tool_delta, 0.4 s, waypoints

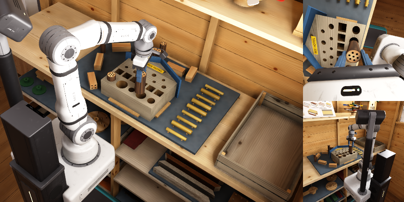R 39 957 1084, 0 100 0, -33 0 -94, 44. Base. Camera 2049, 6 71 70, 100 -9 0

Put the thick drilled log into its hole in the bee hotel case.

R507501506500501501490 B500500500
